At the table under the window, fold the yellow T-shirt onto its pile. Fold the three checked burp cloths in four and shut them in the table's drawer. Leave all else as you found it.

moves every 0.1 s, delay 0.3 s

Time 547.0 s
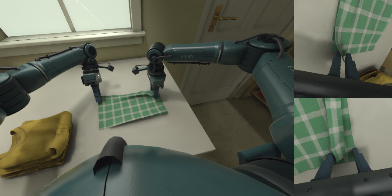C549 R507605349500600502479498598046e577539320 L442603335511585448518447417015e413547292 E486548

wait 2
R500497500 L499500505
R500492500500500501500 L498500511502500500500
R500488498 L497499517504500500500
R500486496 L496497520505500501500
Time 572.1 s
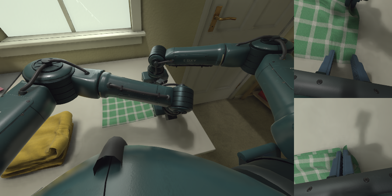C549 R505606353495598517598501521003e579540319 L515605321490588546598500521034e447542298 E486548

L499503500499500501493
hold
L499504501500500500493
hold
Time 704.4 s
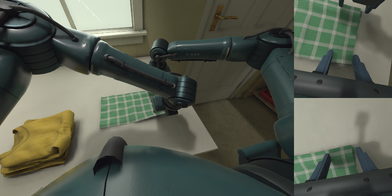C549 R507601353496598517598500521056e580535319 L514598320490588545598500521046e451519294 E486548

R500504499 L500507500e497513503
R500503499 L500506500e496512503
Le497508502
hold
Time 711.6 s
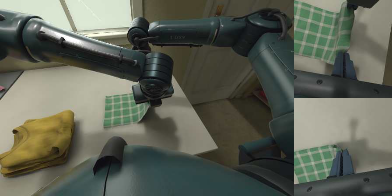C549 R493584348504598520598492520003e566527322 L501583317499590544598492519003e430514293 E486548

R477504495503501494500 L477504494501502493500e465504488
R477506495504501494500 L477506494501502492500
R478507495504500495500 L478506494502502492500
R480508495503500495500 L480508495502501493500
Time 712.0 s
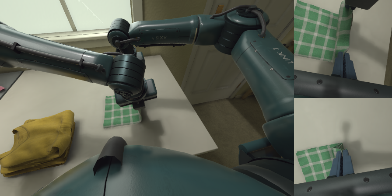C549 R483583346511597523597484520003e554526323 L491582315507589546597483517003e416515290 E486548

R481509496503501495500 L481510495502501493500
R482512496503501495500 L482512495501502493500
R483514496503500495500 L482514495501502494500
R484516496503500495500 L483517495501501494500
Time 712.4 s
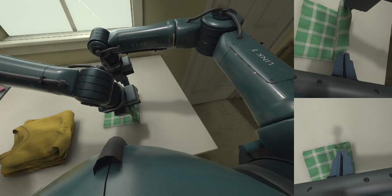C549 R474587344519594527595476518003e540526322 L482585313518586548595472514003e401519284 E486548

R484517496503500495500 L484518495502501493500
R484518496503500495500 L485518496502502493500e478516479
R484517497503500496500 L485518496501502494500e479516478
R486515498503500496500 L486516496501501495500e481515479
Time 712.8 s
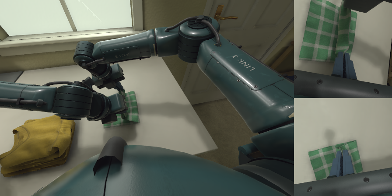C549 R467593342526592531593468516003e528529319 L475592311528583549592462512003e389527276 E486548

R489514498502500497500 L488514496501501495500
R492511498502500498500 L492511497501501496500
R494508499502500498500 L495508498
R497504500 L497504499500500499500
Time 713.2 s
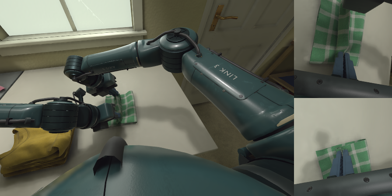C549 R461600341532588534591461515003e518534315 L469599310535579550589455509003e379534267 E486548

hold
R500501501 L500501499
hold
hold
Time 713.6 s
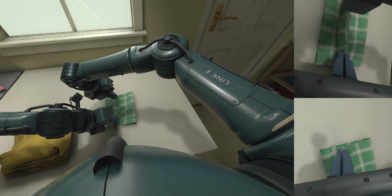C549 R459602340534587535590459514003e513536313 L466601310538577551587452508003e376537263 E486548

hold
R500500500500500500517 L501501499499500500517
hold
hold
hold
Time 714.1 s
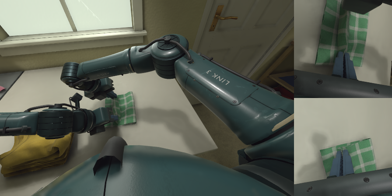C549 R459602340534587535590459514003e513537313 L466601310538577551587452508003e376538263 E486548

hold
hold
hold
L500500501
R500501501 L500500502
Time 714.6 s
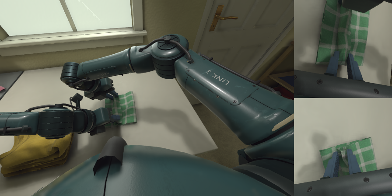C549 R459602340534587535590459514020e513536313 L467602309538577551587452508020e376537263 E486548

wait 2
R500500500
hold
R500500500499500501500 L499499500
R500498500498500503500 L499498500500500503500
R500495500497500506500 L499496500499499507500
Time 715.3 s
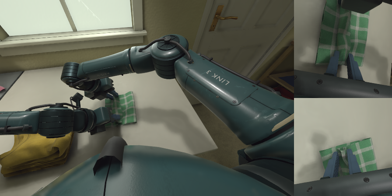C549 R459603341534587535590459514020e513537313 L467602310538577551587452508020e376537263 E486548

R500492500495500509500 L500494500497498511500
R500491499493499511500 L501492501497497514500
R502491499492499512500 L502492502496497515500
R505492500491499511500 L504492502496497514500e528477526
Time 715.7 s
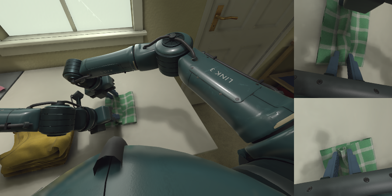C549 R459601341529590532593465515020e515536314 L466600310532580550590458509020e378536265 E486548

R508493501490500511500 L507493503495497514500
R511494501490500510500 L510494504495497514500
R514495502491500509500 L513494505495497513500
R514497503492499508500 L513495504496497512500
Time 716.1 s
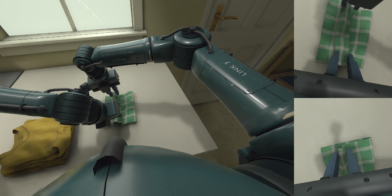C549 R460597341513597521597483519020e526534319 L467597310513588547596478515020e388527276 E486548

R512498502494499506500e523499504 L511496503497498509500
R508498502496500504500e516498502 L508497503498499506500
R504499501
R501500500
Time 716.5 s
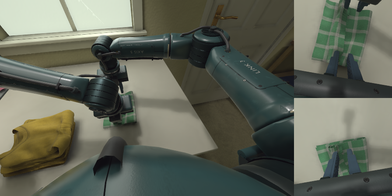C549 R465595342500600509598498521020e539535323 L472594312494591541598497520020e403520286 E486548

hold
hold
R505502499499500500500 L505502502
R510504497498500500500 L509505504
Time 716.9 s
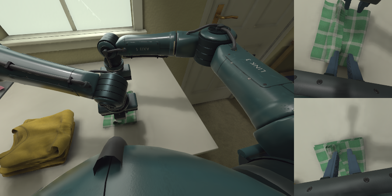C549 R467594342497600507598501521020e543534323 L474593313490591540598501521020e408519288 E486548

R512508497 L510509505500499500500
R510511498499500500500 L508512504
R506514499 L505514503e507505505
R503515499 L503515501
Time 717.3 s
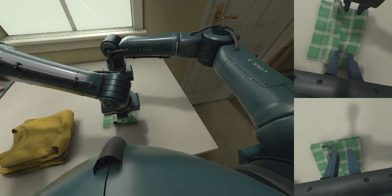C549 R470596341497600505598502521020e545535323 L476595314490591540598501521020e410520289 E486548

R502513499 L501513500
R501510500 L500510500
L500505500
R500502500
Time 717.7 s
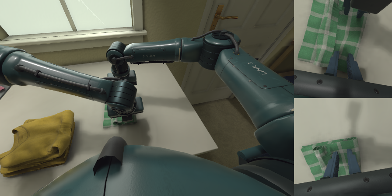C549 R472602341497600504598502521020e547538324 L478601315490591540598501522020e414523291 E486548

hold
hold
hold
hold
R500501500 L500501501
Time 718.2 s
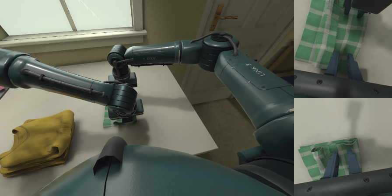C549 R472604341497600505598502521020e547539324 L478603315490591540598501522020e414525292 E486548

hold
R500502500 L500502501
R500503500 L500502501
R500503500 L500502501
R500503500 L500502500
L500502500
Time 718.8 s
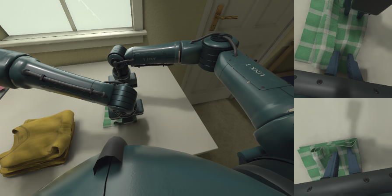C549 R472604341497600505598502521020e547539324 L478603315490591540598501522020e414525292 E486548

R500503500
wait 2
R497503499499500500540 L497502500500500500540
R491502498499500500540 L491501498500500500540
R487502497500500500540 L487501497500500500540
R488502497500500500540 L488501498499500500540
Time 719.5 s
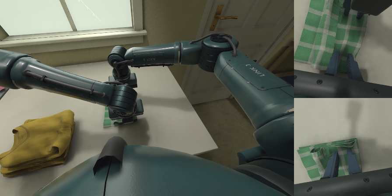C549 R472605341497600505598502521020e547540324 L478604315490591540598501522020e414525292 E486548

R490502498500500500540 L491501499499500500540
R491502498500500500540 L491501498500500500540
R492502498500500500540 L491501498500500500540
R492502498500500500540 L492501499500500500540
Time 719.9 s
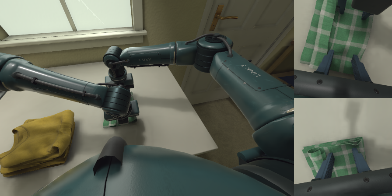C549 R468604340498600505598501521048e543540323 L474604314490591540598501522047e410525290 E486548

R492502498500500500535 L492501499500500501536
R492502498 L491501498
R493502499 L492502499
R494502499 L494502499
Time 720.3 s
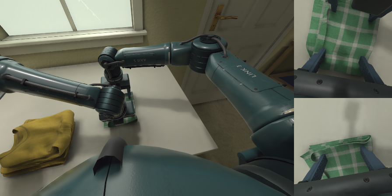C549 R464604339498600505598501521084e540540323 L470604314491591540598500522083e406525289 E486548

hold
hold
hold
hold
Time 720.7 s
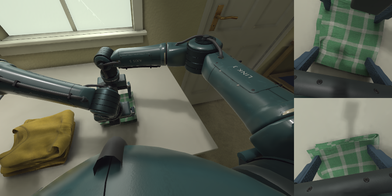C549 R462604338498600505598501521110e537540322 L467604313490591540598501522109e404525287 E486548

R499494500 L499493499
R499486500 L499484499499501500500
R500480500500499500500 L499475499500502499500
R501479499500499499500 L499470499500504500500
R506483498 L495470499500508503500e493478489
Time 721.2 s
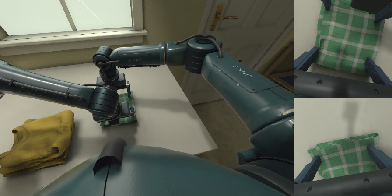C549 R461603338498600505598501521110e536540322 L467602312490591540598501522110e403524287 E486548

R510488496 L489472498500513506500
R516493495499500500500 L484475497500515508500
R517495493 L481478496500515508500
R516497493499501500500 L480480497500515508500
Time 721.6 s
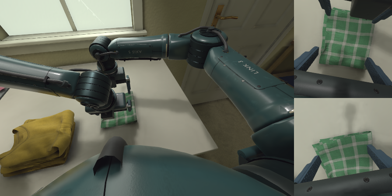C549 R463595338499600505598500522110e537536322 L466590312492591540599504513110e400517283 E486548

R513498493499501500500 L481482497500516508500
R510500493498501500500 L482484497500515508500
R509500493498500501500 L483485496501515508500
R508501493 L483485496501515509500
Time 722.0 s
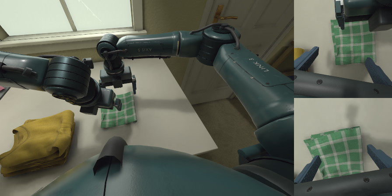C549 R469593335499600504598501521110e545534323 L458581311491590543598515490110e393511275 E486548

R507501494499501501500 L483486496501515509500
R507502495 L482487497500515509500e486493478
R507502495499501501500 L482488497500515509500
R506502494498501501500 L483489496500514509500
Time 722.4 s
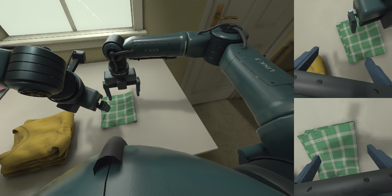C549 R473593332497600502598502521110e550534324 L450574309489588546591527469110e386508266 E486548

R505503494498501501500 L483490496501514508500
R503504495499501501500 L483492496501513507500
R502504496 L485495497501512507500
R502504497 L489497498500509506500
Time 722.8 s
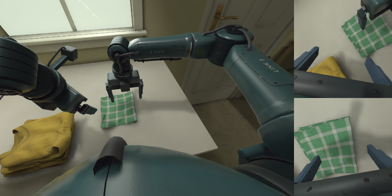C549 R476594330496600500598504519110e553535324 L443569307488587549578538451110e381506257 E486548

R502503498499500501500 L493498498500506504500
hold
R500500499
L500500500500500500500
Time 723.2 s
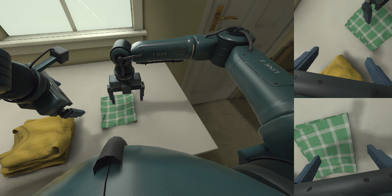C549 R477596328495600499598505518110e555536324 L437567306489585551566545440110e375508250 E486548

hold
R500501500500500500493
R500502499
R500505498500501499493
R500507498
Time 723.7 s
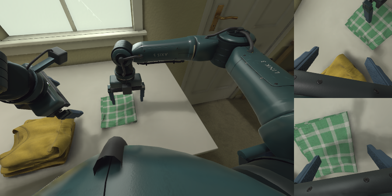C549 R477596328494600499598506518109e556536324 L437567306489585552564546439110e375509248 E486548

R500510498501500499493
R501511499
R501511500500500500493
R500510500
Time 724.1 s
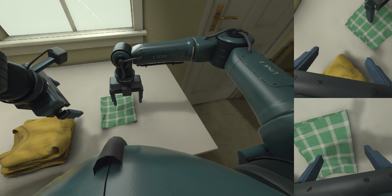C549 R477598327495600499598505517097e555537324 L437567306489585552564546439110e375509248 E486548

R500508500500500500493
R500506500
R500504500500500500493
R500503500
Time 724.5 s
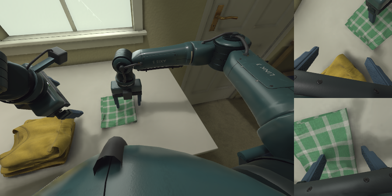C549 R477602327495600499598505518084e555539324 L437567306489585552564546439110e375509248 E486548

R500501500500500500493
hold
R500500500500500500496
hold
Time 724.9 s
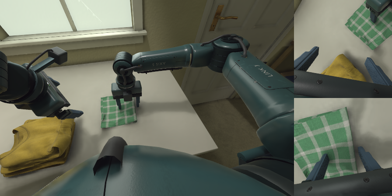C549 R477604327495600499598505518070e555540324 L437567306489585552564546439110e375509248 E486548

hold
hold
R500502500
R500503500
R500504500
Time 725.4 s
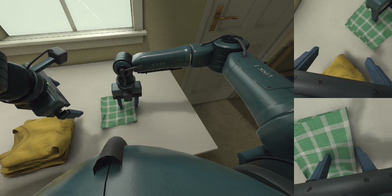C549 R477604327496600499598505518059e555540324 L437567306489585552564546439110e375509248 E486548

R500504500
R500504500
R500505500
hold
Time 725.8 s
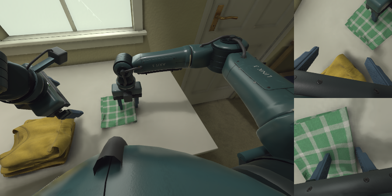C549 R477605327495600499598505518058e555541324 L437567306489585552564546439110e375509249 E486548

hold
R498504500500500500491
R495504499
R492503498500500500491
R492503498500500500491
R492503498500500500491
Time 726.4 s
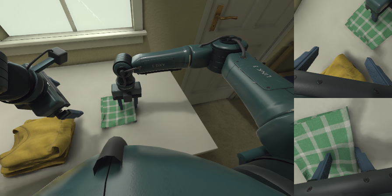C549 R476605327495600499598505518050e554541324 L437567306489585552564546439110e375509249 E486548

R493503499500500499491
R494503499500500499491
R496503499500500500491
R497503499500500500491
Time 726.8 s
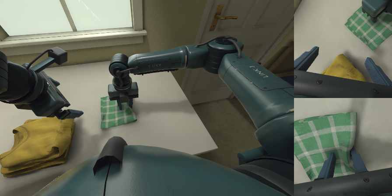C549 R473605326494600499598506518032e552541324 L437567306489585552564546439110e375509249 E486548

R499503500500500499491
R499504500
R500504500500500500493
hold
